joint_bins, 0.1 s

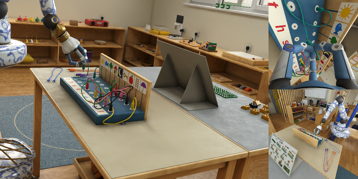R joints 70 29 -3 131 -65 -29 46, 302 -412 883, 55 -34 -76, 48 -61 63, 2, tips 0 -7 130, 9 3 133, -9 3 133. Torso joints 527. Base. Camera -654 -1544 1244, 73 61 -30, 66 -74 12

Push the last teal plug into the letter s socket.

126 138 122 125 136 121 106 0 128 128 128 128 128 128 128 128 128 128 128 128 128
